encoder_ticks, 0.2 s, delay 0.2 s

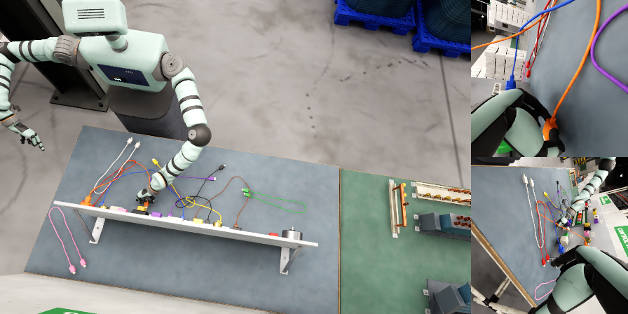R joints -1 79 9 116 118 -62 -56, 436 -369 172, 49 -9 -87, 17 99 0, 60, tips 13 -10 103, 13 88 104, 5 37 62. L joints 85 50 -111 85 13 -5 42, 586 142 8, 49 7 -87, -18 98 -2, 6, tips 15 -26 90, 15 -52 92, 6 -37 54. Torso joints 235. Base. Camera 764 527 1290, -36 0 -93, -15 99 6
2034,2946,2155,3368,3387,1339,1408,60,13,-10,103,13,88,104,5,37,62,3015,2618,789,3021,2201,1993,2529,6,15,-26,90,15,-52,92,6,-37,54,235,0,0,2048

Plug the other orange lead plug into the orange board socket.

2033,2945,2156,3368,3387,1340,1407,60,12,-10,103,13,89,104,6,37,62,3171,2663,710,3187,2262,1947,2554,0,15,-37,84,17,-40,85,6,-38,52,235,0,0,2048
